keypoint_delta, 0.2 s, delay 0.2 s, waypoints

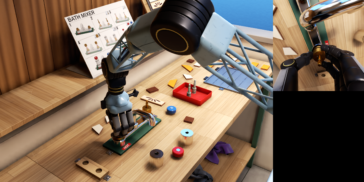R -87 736 995, -1 100 0, 54 1 -84, 34, tips 0 -27 176, 30 14 175, 0 30 179, -30 15 175. Camera 820, -1 49 87, 100 2 0

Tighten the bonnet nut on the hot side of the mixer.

R502500499499501503503501495t500499500i500501500m500502500r500502500
